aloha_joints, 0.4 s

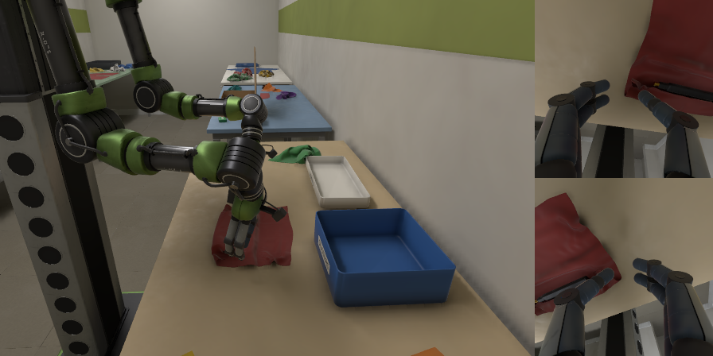R joints 24 1 92 37 -100 97, 430 -313 77, -17 1 -99, -39 -92 6, 26, tips 0 -22 146, 12 21 147, -12 21 147. L joints -19 4 87 39 -85 117, 431 19 77, -20 1 -98, 8 -100 -3, 40, tips 0 29 146, 12 -28 147, -12 -28 147. Torso joints 733. Base. Camera 455 -946 524, 5 91 -40, 100 -5 0
[-0.332, 0.078, 1.526, 0.684, -1.485, 2.042, 0.31, 0.000, 0.029, 0.146, 0.012, -0.028, 0.147, -0.012, -0.028, 0.147, 0.417, 0.025, 1.601, 0.649, -1.745, 1.691, 0.21, 0.000, -0.022, 0.146, 0.012, 0.021, 0.147, -0.012, 0.021, 0.147, 0.733, 0.000, 0.000, 0.000]

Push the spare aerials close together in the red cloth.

[-0.381, 0.092, 1.506, 0.703, -1.535, 1.899, 0.62, 0.000, 0.048, 0.146, 0.012, -0.047, 0.147, -0.012, -0.047, 0.147, 0.412, 0.043, 1.579, 0.657, -1.745, 1.652, 0.21, 0.000, -0.023, 0.145, 0.012, 0.021, 0.147, -0.012, 0.021, 0.147, 0.733, 0.000, 0.000, 0.000]
